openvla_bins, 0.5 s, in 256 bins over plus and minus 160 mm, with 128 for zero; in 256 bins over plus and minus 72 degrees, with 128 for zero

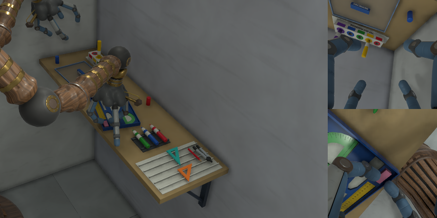R -223 52 1618, -24 82 52, -90 2 -44, 17, tips 0 -18 163, 143 0 160, 0 18 163, -143 0 160. L -435 -358 1817, 34 47 82, -90 42 13, 115, tips 0 67 179, 67 0 179, 0 -67 179, -67 0 179. Camera 1770, 11 -81 -57

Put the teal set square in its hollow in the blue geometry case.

132 126 124 128 128 128 22 128 128 128 130 128 126 128 128 128 128 128 127 128 128 128 128 128 128 150 128 128 128 128 128 128 128 128 128 128 128 128
